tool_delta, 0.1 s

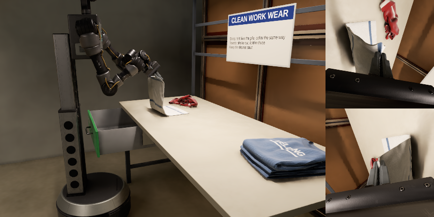R -18 246 1816, 62 75 24, -70 67 -27, 3. L -107 246 2052, 65 75 12, 74 -66 15, 3. Base. Camera 1340, 0 24 97, 100 1 0

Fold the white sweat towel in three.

R501528504493501501497 L496472505507500500497 B500500500
